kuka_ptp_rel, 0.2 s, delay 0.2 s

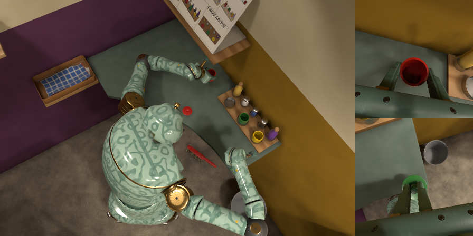R joints 126 55 -100 134 -122 101 46, 450 -206 61, 24 0 -97, 2 -100 0, 15. L joints 74 55 -47 124 77 -110 -87, 601 283 82, 71 8 -70, 10 -100 -1, 51. Torso joints 181. Base. Camera -15 -384 1451, 22 34 -91, 88 -47 3

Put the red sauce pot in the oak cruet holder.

R: PTP_REL {A1 0.17, A2 0.02, A3 0.09, A4 0.04, A5 0.11, A6 0.12, A7 -0.04}
R: GRIP(0.1)
L: PTP_REL {A1 2.00, A2 -5.71, A3 -2.37, A4 -1.49, A5 0.14, A6 -4.04, A7 3.08}
L: GRIP(45.2)
SET_torso({t1 -0.8})
